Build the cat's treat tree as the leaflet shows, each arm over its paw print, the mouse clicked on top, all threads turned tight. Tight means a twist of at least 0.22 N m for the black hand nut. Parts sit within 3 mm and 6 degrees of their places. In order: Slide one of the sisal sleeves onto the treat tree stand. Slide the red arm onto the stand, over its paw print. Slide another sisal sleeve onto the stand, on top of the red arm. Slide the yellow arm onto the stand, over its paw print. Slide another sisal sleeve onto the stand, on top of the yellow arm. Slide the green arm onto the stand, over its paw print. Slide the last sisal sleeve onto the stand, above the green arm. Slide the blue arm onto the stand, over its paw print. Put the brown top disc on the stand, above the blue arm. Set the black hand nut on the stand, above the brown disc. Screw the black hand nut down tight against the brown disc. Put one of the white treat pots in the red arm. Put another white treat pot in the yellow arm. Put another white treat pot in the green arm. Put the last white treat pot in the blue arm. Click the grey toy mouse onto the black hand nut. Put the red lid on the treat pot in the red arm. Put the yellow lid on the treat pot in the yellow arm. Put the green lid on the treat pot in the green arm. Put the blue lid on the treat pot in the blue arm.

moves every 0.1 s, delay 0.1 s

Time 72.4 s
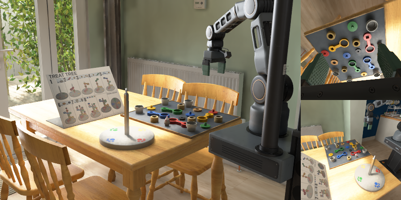C514 R577573655500600500420500440094e603494580

hold
B500500495
B500500484
B500500467
R501500501 B500500452
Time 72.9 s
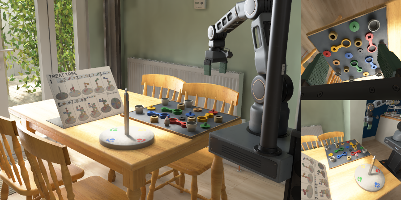C514 R582573657501600500417500444094e605494581

B500500441
R501500500 B500500435
B500500432
B500500432
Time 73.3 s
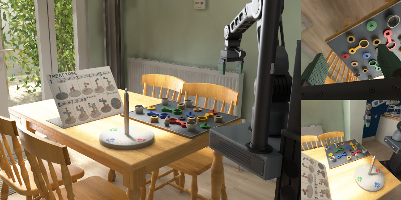C514 R605573662500600499408500461094e613494583

B500500438
B500500446
B500500460
B500500474
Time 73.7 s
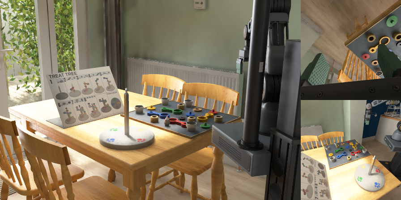C514 R625573663500600499403500477094e619494584

R499500500
B507500506
R499500500 B519500521
B532501534
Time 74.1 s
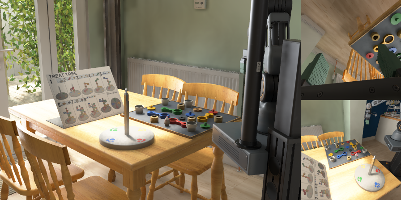C514 R624573666500600500403500476094e618494588

R498501502 B543502545
B551503553
B557503557
B560503559
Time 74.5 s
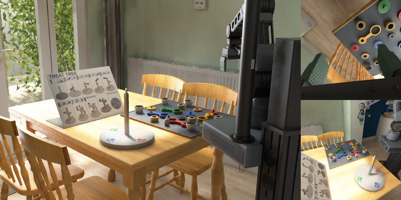C514 R597573687500600499408500461094e605494608

B559503559
B556503556
B550503550
B540502540
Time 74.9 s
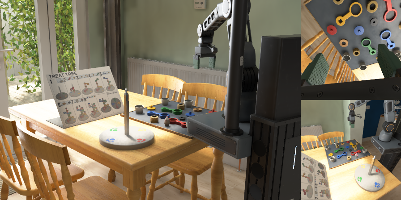C514 R565574704501600499416500445094e587494628

B529501527
B516501513
R502499500
R502499499
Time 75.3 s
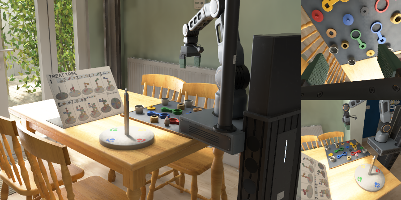C514 R554573709501600499419500441094e580494634

hold
hold
hold
hold
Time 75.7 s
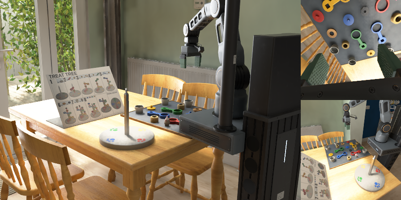C514 R555573709500600499419500441094e580494634

R503497498 B500500500
R507496496
R515506492498503498500
R521521488494506496500
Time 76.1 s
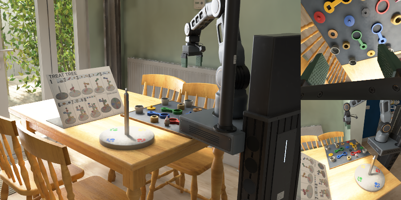C514 R559574707502600498418500443094e581493632

R525532484488513493500
R528538481481521491466
R529543479474527490500
R528544479471529491500
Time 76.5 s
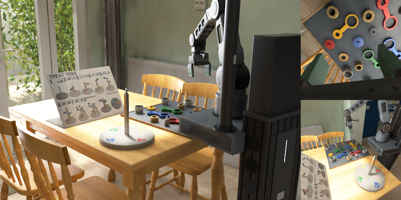C514 R571590699509595469405499469094e581498644

R527544478469531494500
R526543478468531498500
R525542480469530502500
R523541482472527505500
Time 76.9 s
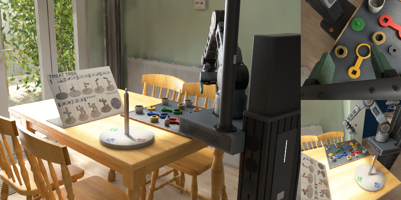C514 R581607690492573432401500511066e585509661

R521540484479521505500
R519537487487513504500
R513529491494506503500
R508521495498502501500
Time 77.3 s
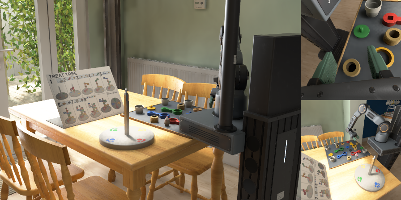C514 R590625683466549420408500539060e600530677

R503511498
hold
R500500500
hold
R500501500
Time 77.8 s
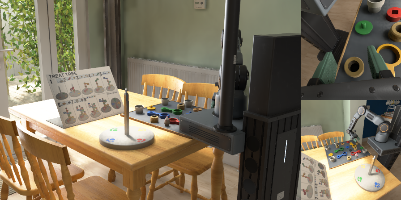C514 R591628683466549420408501539060e600532678

R500509500
R500518500501500500500
R500521500
R500519500
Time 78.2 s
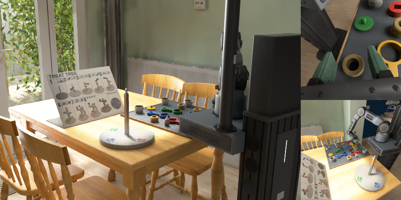C514 R591634683466549420408500539060e601537680

R500512500
hold
hold
R500500500500500500473
hold
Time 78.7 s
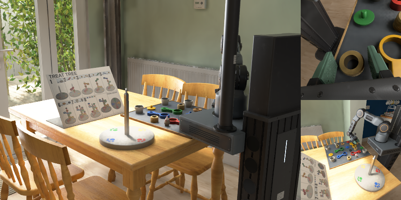C514 R591638683466549420408500539060e601539681

hold
hold
hold
hold
hold
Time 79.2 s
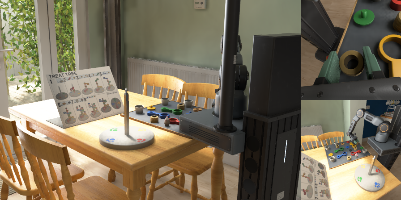C514 R591637683466549420408500539043e601539681

hold
hold
hold
R499491499500500500490
R495480498
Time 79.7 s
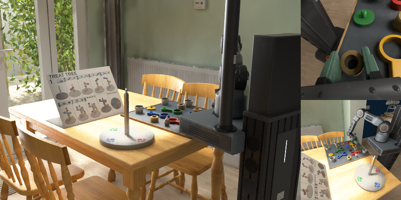C514 R591637683466549420408500539041e601539681

R483472492
R469468485500499500500
R459468480500498500500
R454471477499497500500
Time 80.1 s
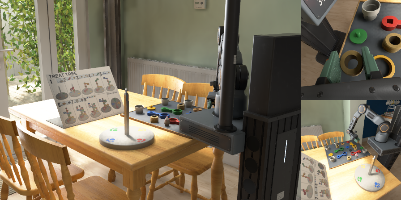C514 R579623677468550420407500537041e593524674

R452474476499496500500
R451476475500495500500
R451476475500494501500
R451476475499494501500
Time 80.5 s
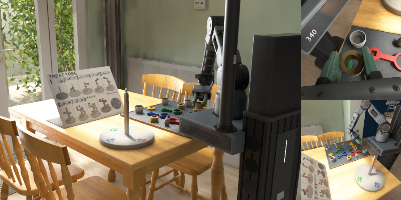C514 R560613667474550418405501531040e582516667

R451476475499494500500
R451476476500494500500
R451476476500494501500
R451476475499494501500
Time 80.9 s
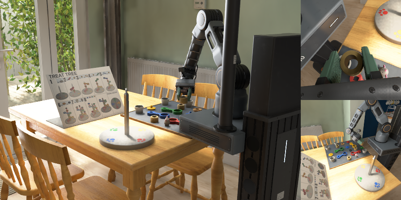C514 R536601654483550415402501520040e566507653

R451477476499494500500
R450477476499494500500
R450476476500494501500
R451476475500494501500
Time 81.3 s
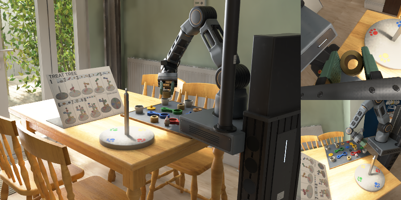C514 R514591644492550414400501510040e558505643

R450476475499495500500
R450476476499495500500
R450476476500495500500
R450477476500497501500
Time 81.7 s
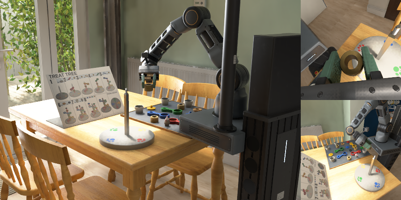C514 R493581633500550414400502501040e549506636

R452479477499498501500
R457483479
R468492484
R480499491
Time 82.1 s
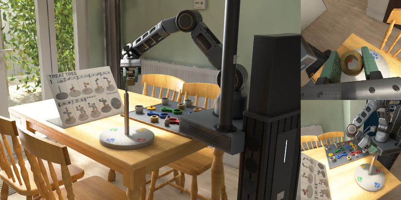C514 R475574623502550413400501498040e541510633

R490501496
R497501499500500500500
hold
hold
R501505498500500501500
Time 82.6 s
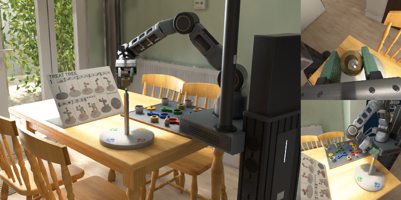C514 R472574622502550413400501499040e540511633

R502511497
R502516498
R501519499501500500500
R500517500
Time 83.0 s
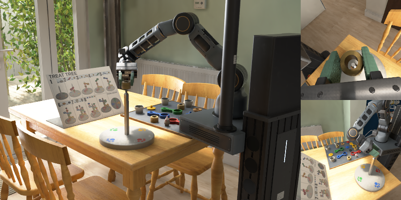C514 R473580622501550413400500499040e538513633

R500514500
R500513500
R500513500
R500519500
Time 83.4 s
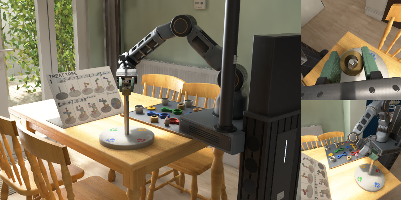C514 R473586621501551414400500499040e536515634

R500527501
R500532500
R500534500
R500535500
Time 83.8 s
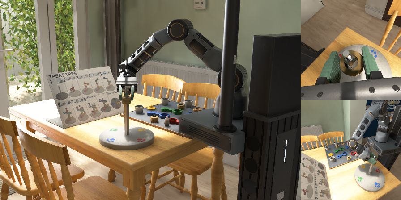C514 R473597621501550414400500499041e533520636

R500536501
R500536500
R500536500
R500536500
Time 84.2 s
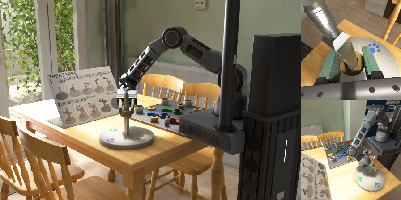C514 R473613621501550414400500498043e527529638

R500534500
R501530500
R500525500
R500517500
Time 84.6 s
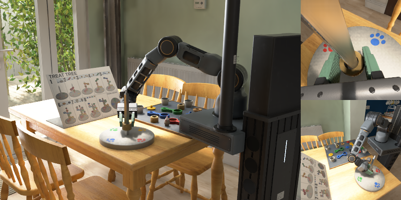C514 R473629621501550414400500498043e522541641

R500510500500500500517
R500505500
hold
hold
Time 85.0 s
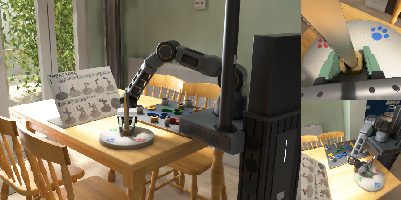C514 R473634621502550414400500498049e521543641

hold
hold
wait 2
R500497509
R501494519
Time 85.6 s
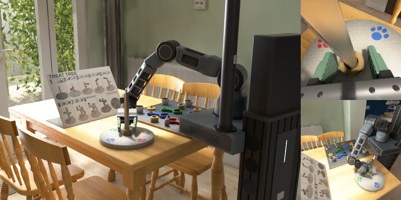C514 R473633623501550414400500498060e522543642

R504492525
R509492526501498500500
R521493525503489501500
R532496521506479501500
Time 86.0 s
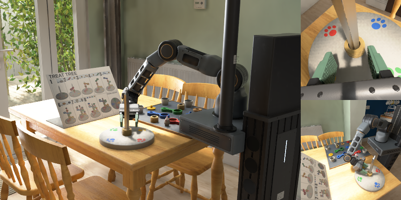C514 R478630634507552415400499491060e525542647

R536499518510470502500
R535500516512461504512
R532501514512457506500
R529501514511457507500
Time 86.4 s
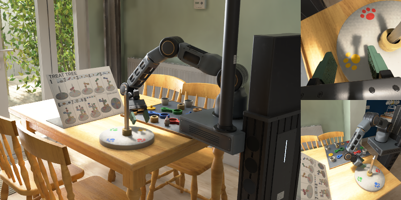C514 R493630642543566439419499441066e525537643

R526501515510457509500
R524501516508456511500
R522500516506456512500
R520500516504457512500
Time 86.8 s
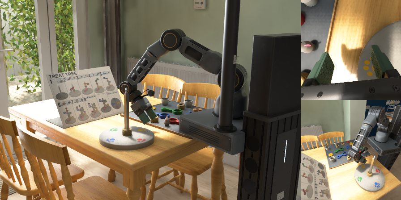C514 R504630649557580482472499404072e527527635

R519501517502457513500
R518501518500457513500
R517500518497456513500
R515500517495456512500
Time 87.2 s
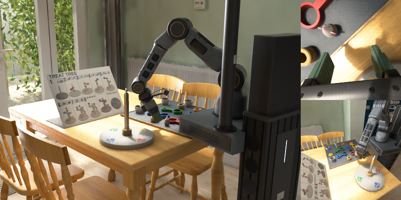C514 R512630657540590515537499407072e535515631

R514499517493457511500
R514499517491458510500
R513500516490461508500
R512500515490463507500
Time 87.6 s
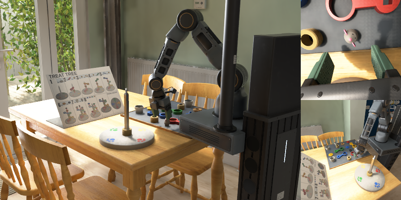C514 R518630664514597519585498448072e546507634

R511499515491465505500
R511499516491468503500
R512500517491470501500
R516501522492472500500
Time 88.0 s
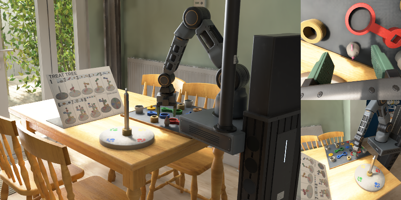C514 R523630671501600507600499495072e553506641

R519502525493476500500
R517504522495485500500
R512507515498494499500
R506505507
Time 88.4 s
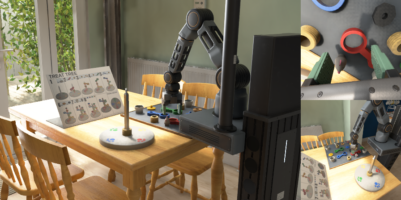C514 R529631680500600500598500519072e556507647

R502502502
hold
hold
R499506500
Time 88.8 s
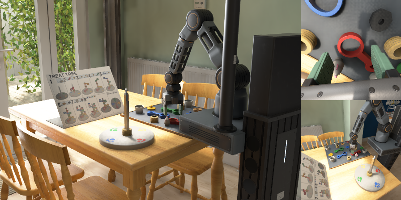C514 R530633681501600500598499519072e556509649

R500514500
R500519500
R500520500
R500518500
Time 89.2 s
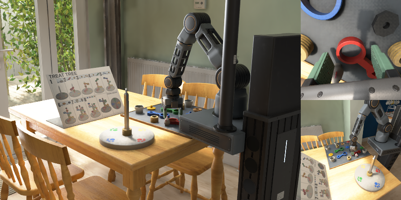C514 R530640681501600500598499519072e553514653

R500514500
R500507500
R500501500501499501500
hold
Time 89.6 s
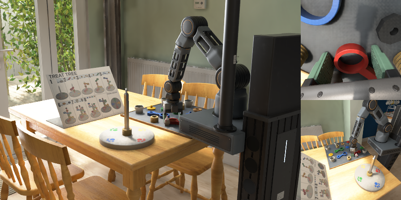C514 R530644681500600500598499520072e552516655

R500500500500500500473
hold
hold
hold
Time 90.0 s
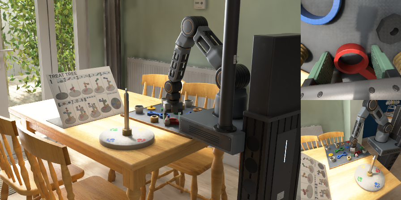C514 R530644681500600501598499520072e552516655

hold
hold
hold
hold
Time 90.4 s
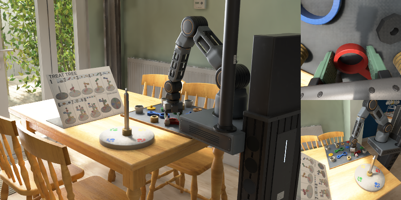C514 R530644681500600501598499520057e552516655

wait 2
R500489500
R500477500500501500500
R499462497500507500500
R497450494500515500500
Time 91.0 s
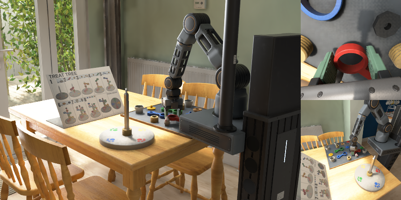C514 R530637681500600501598500518057e554513652

R495445490499528500500
R492447486499539500500
R490453482499544500500
R488461479499546499500
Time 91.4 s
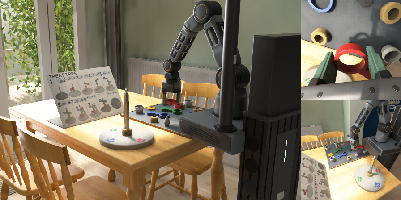C514 R527611675500600501593500463057e565497634

R485467475499548499500
R483471472500548500500
R481476468500548500500
R479481465499548500500
